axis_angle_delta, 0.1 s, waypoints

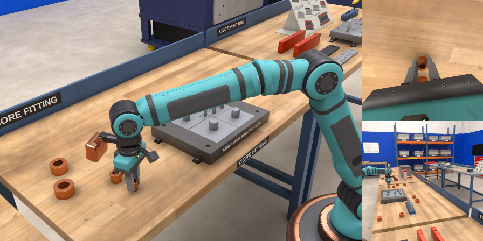R 540 679 882, 0 0 -100, -33 94 0, 24. Camera -150 1231 1619, 57 -64 -51, -75 -66 -2

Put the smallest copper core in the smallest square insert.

position: 0.1 0.0 0.2; rotation: 0.83 0.56 0.00 0.8; gripper: 0.0
